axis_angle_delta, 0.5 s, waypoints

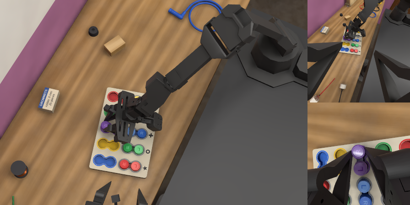R 419 -60 783, 50 20 -84, 38 -93 0, 26. L 256 146 1045, 23 -78 -58, -97 -22 -9, 66. Camera 117 366 2234, 13 -35 -93, -90 -43 3

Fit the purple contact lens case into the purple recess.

right position: -0.2 -0.2 -1.3; rotation: -0.49 0.83 -0.26 0.6; gripper: 1.7
left position: 0.0 0.0 0.0; rotation: -0.64 0.71 0.29 0.3
